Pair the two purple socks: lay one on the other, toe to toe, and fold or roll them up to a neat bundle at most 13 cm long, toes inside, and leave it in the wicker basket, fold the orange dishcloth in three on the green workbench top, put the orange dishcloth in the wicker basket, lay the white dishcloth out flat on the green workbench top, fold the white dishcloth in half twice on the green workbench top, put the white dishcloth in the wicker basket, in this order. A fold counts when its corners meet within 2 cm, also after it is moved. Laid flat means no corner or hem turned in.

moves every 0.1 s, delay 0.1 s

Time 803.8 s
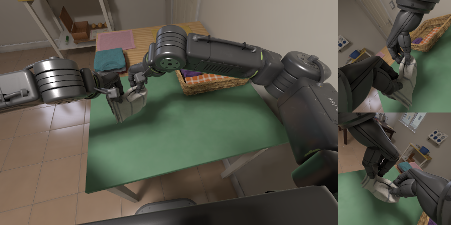C555 R476585329486598489431498572000t513540604i518554605m503552606r490547602l477548591e573557312 L463585324515598509494510401001t513477604i518463604m504463605r489462602l477460592e385547268 E492555

hold
hold
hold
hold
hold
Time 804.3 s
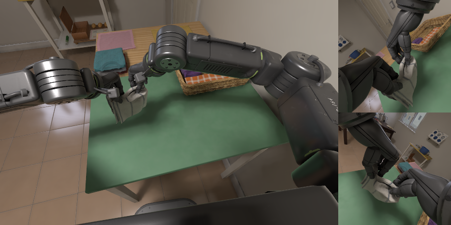C555 R476585329486598489431498572000t513540604i518554605m503552606r490547602l477548591e573557312 L463585324515598509494510401001t513477604i518463604m504463605r489462602l477460592e385547268 E492555

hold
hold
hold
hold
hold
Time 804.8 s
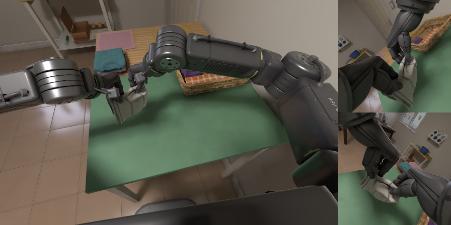C555 R476585329486598489431498572000t513540604i518554605m503552606r490547602l477548591e573557312 L463585324515598509494510401001t513477604i518463604m504463605r489462602l477460592e385547268 E492555

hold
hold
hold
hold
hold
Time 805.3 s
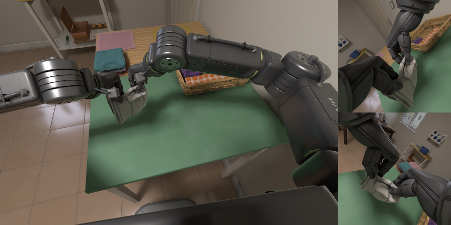C555 R476585329486598489431498572000t513540604i518554605m503552606r490547602l477548591e573557312 L463585324515598509494510401001t513477604i518463604m504463605r489462602l477460592e385547268 E492555

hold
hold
B501500498
B508497487
B519493469
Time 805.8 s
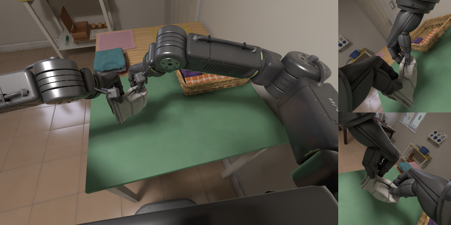C555 R476585329486598489431498572000t513540604i518554605m503552606r490547602l477548591e573557312 L463585324515598509494510401001t513477604i518463604m504463605r489462602l477460592e385547268 E492555

B530489452
B536486441
B539485437
B536486441
B529489453
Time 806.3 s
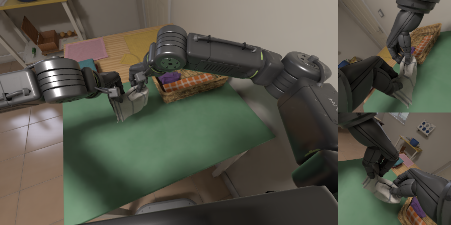C555 R477585330486598489431498572000t513540604i518554605m503552606r490547602l477548591e574557311 L464585324515599508494509401001t513477604i518463604m504463605r489462602l477460592e385547267 E492555

B518493470
hold
hold
hold
hold
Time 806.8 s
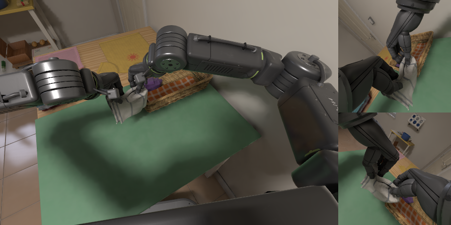C555 R476585329486598489431498572000t513540604i518554605m503552606r490547602l477548591e573557311 L463585323515599509494510401001t514477604i518463604m504463605r489462602l477460592e384547267 E492555

hold
hold
hold
hold
hold
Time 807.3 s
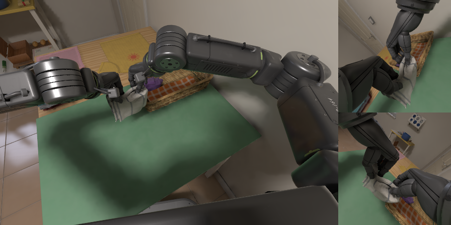C555 R476585329486598489431498572000t513540604i518554605m503552606r490547602l477548591e573557312 L463585323515599509494510401001t514477604i518463604m504463605r489462602l477460592e385547267 E492555

hold
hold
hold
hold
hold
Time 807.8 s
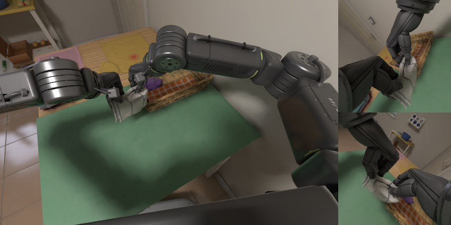C555 R476585329486598489431498572000t513540604i518554605m503552606r490547602l477548591e573557312 L463585324515598509494510401001t514477604i518463604m504463605r489462602l477460592e385547268 E492555

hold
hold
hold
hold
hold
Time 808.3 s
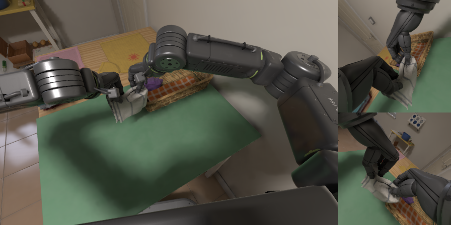C555 R476585329486598489431498572000t513540604i518554605m503552606r490547602l477548591e573557312 L463585324515598509494510401001t514477604i518463604m504463605r489462602l477460592e385547268 E492555

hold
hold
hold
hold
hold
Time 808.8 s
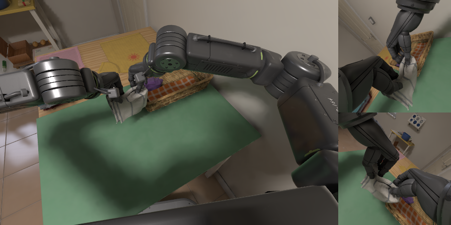C555 R476585329486598489431498572000t513540604i518554605m503552606r490547602l477548591e573557312 L463585324515598509494510401001t514477604i518463604m504463605r489462602l477460592e385547268 E492555

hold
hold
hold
R503497514502501501500 L502497514502501499500
R505494529504501501500 L504494530504501498500
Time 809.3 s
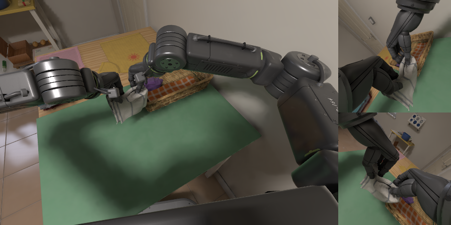C555 R476585329486598489431498572000t513540604i518554605m503552606r490547602l477548591e573557312 L463585324515598509494510401001t514477604i518463604m504463605r489462602l477460592e385547268 E492555

R507492544506502501500 L506492545506502497500
R508491551507502502500 L507491552507502497500
R509491553507503502500 L507491554508503497500e517500520
R510491553508503502500 L508491555508503497500
R513491553508503502500 L511492554508503497500
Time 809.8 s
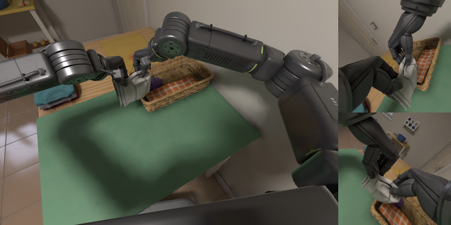C555 R479582347484599497433492573000t513540604i518554605m503552606r490547602l477548591e573556312 L465582341519597515492517402001t514477604i518463604m504463605r489462602l477460592e389548273 E492555

R517492552509503502500e501496500 L515492553508502496500
R522494550508503502500 L521494552508502496500
R527496549508503501500 L526496550508502496500
R532499546507502501500 L531499547508503496500
R537500543507502501500 L535500544508502496500
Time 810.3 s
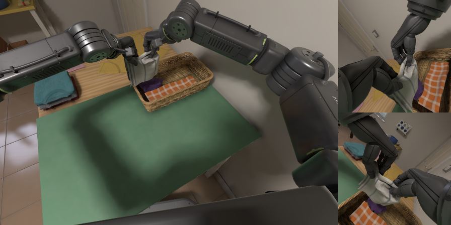C555 R486579369482598508436482575000t513540604i518554605m503552606r490547602l477548591e574554312 L472579364524594524489527404001t514477604i518463604m504463605r489462602l477460592e400549284 E492555

R540501540507502501500 L538501541508502495500e541507525
R541502538507503501500 L540502540507502495500
R542502538507503501500 L541502539507503495500
R542502538507503501500e505501498 L541503539507503496500
R541505537507502500500 L540506538508502496500
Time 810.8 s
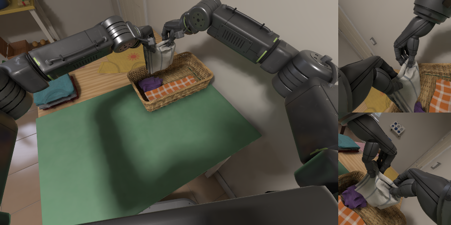C555 R502579387481597518438474574000t513540604i518554605m503552606r490547602l477548591e578556311 L488579383531590532487537408001t514477604i518463604m504463605r489462602l477460592e417552294 E492555

R538510535508502500500 L538510536508502496500
R530519530507502501500 L530519530507501496500
R521527523506502502500 L521527523507501497500
R512530516505501503500 L512531516506500498500
R505529509 L505530509505500499500
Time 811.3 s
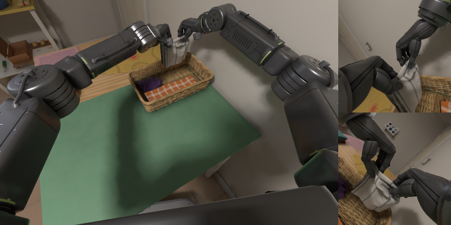C555 R516586402480594527441466573000t513540604i518554605m503552606r490547602l477548591e577559310 L502585397537584539487546412001t514477604i518463604m504463605r489462602l477460592e437557299 E492555

R501519504 L502520504
hold
R499502499501500500500
hold
R499499498
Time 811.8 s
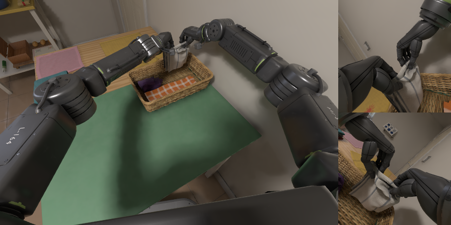C555 R518594405478593530442463572000t513540604i518554605m503552606r490547602l477548591e576563309 L504594401538583542487550414001t514477604i518463604m504463605r489462602l477460592e444562299 E492555

hold
hold
L499499497
R498498497 L498498496
hold
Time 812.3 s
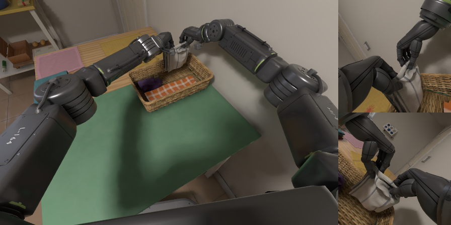C555 R518594405478593530442463572000t513540604i518554605m503552606r490547602l477548591e576564309 L504594401538582542487550414001t514477604i518463604m504463605r489462602l477460592e444562299 E492555

R498498497
hold
hold
hold
hold
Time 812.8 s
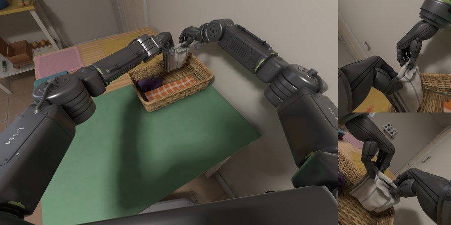C555 R517593405478593530442463572000t513540604i518554605m503552606r490547602l477548591e576563309 L504593400538582542487550414001t514477604i518463604m504463605r489462602l477460592e443562299 E492555

hold
hold
L500499497e505511497
Le507518495
Le510523494
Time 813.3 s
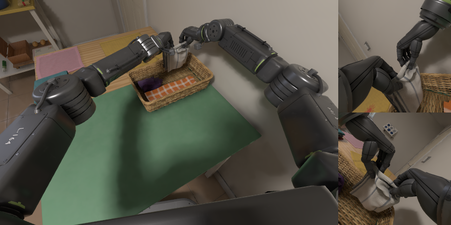C555 R517593405478593530442463572000t513540604i518554605m503552606r490547602l477548591e576564309 L504593401538582542487550414001t514477604i518463604m504463605r489462602l477460592e443563299 E492555

Le512522494
Le513520494
R496505502 L496506502
R493513508 L494515507
R491522512 L492523510e520489503
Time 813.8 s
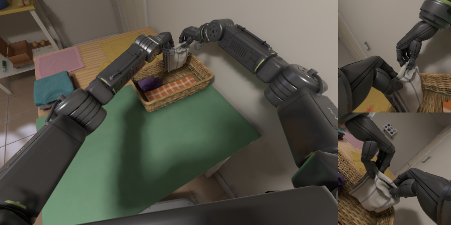C555 R517594405478593530442463572000t513540604i518554605m503552606r490547602l477548591e575564310 L504594401538583542487550414001t514477604i518463604m504463605r489462602l477460592e447571296 E492555

R491527512 L491528510e527485503
R494530507 L492529507e533485502
R498531500500501499500 L495528501500499500500e539489499
R502527493499501498500 L498520495499499501500e523497498
R505520488497501497500 L503517488496499501500e499506497
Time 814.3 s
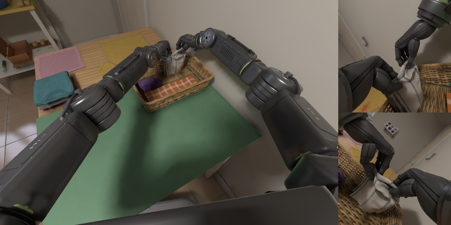C555 R515605410478593530441463572000t513540604i518554605m503552606r490547602l477548591e565568311 L502606405538583542487549414001t514477604i518463604m504463605r489462602l477460592e458567297 E492555

R507514485496500497500 L507514482495500501500e480510500
R508513481495500496500 L509516478493500501500e475511500
R510514477493500495500 L511517474491500501500e477510499
R512516474492500494500 L512517472490499501500e481511498
R513517473492500493500 L513516471489499501500e486506499
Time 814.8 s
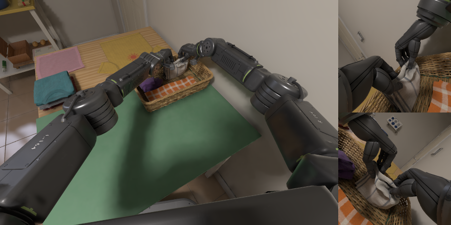C555 R518613404483595524440470575000t513540604i518554605m503552606r490547602l477548591e571570309 L504614400536586536486543411001t514477604i518463604m504463605r489462602l477460592e454570297 E492555

R513518473491500492500 L513517472489500502500e493503499
R512519475490500492500 L514519473487500502500e501501499
R512520476489500491500 L513520474486500502500e506502499
R511521477488500491500 L513521476486500502500
R509521479489500492500 L511520479487500502500
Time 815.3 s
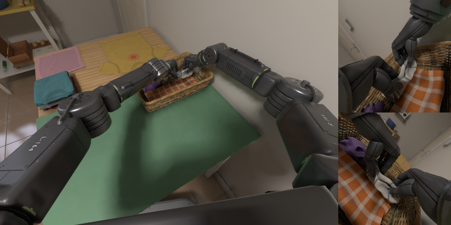C555 R524622393494599511438487577000t513540604i518554605m503552606r490547602l477548591e578571306 L510622389534592521486526405001t514477604i518463604m504463605r489462602l477460592e451572296 E492555

R508519483491500493500 L509519482488501501500
R506514487493500495500 L506514486491500501500
R503508492
hold
L499499497
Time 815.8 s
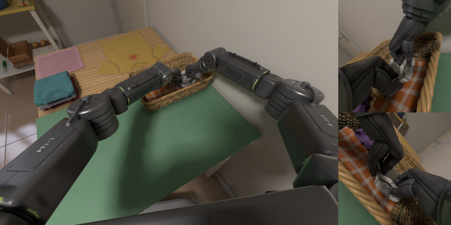C555 R527629387503600499438502578000t513540604i518554605m503552606r490547602l477548591e578571306 L514630382532595506486511402001t514477604i518463604m504463605r489462602l477460592e455573295 E492555

R499498499500500499500
R499498499
hold
Li499504498m499502499
Rt500503499i499496499m500498499r500503501l499503501 Lt500495499i500498501m499496500r500494501l499496500
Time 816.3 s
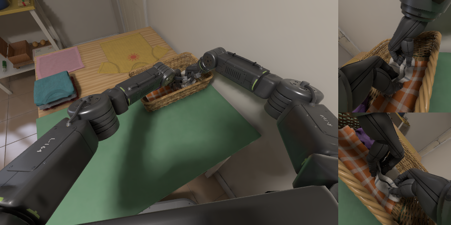C555 R527630386504600498438504578000t513540604i518554605m503552606r490547602l477548591e578571306 L514630382532595506486511402001t514477604i518463604m504463605r489462602l477460592e455573295 E492555

R499499499t499490501i499501500m500503500r500508501l500508501 L499498498t499499500i501486502m499485501r499485502l497485501
Rt499480500i500505500m500506500r500509500l498512500 L498498498500501500500t499503500i500480502m500481501r500483501l498480501
R499499499500499500500t499479500m500507500r500509500l500510500 L498498499i500480501m500481501r500485499l500486500
Rt500486499r500507500 Lm500489500r501490499l501493499
R499499499m500502500r500504500 L499498498500500499500i500495500l502496499
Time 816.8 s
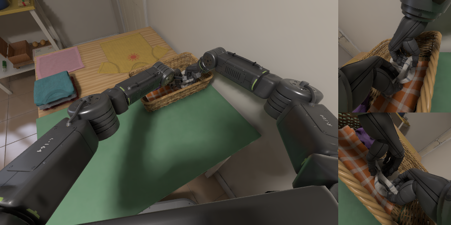C555 R527630387503600498437504578023t512522605i518558605m503558606r490557602l476560592e578571306 L514630382532595505485511402023t513479604i518444606m503443606r489444603l476442593e455573295 E492555

L499497498l501497499
R499497499 L498496498
R499488499 L498488498
R499477499e504488502 L499478498
R500463498501500500500e508483503 L499463497
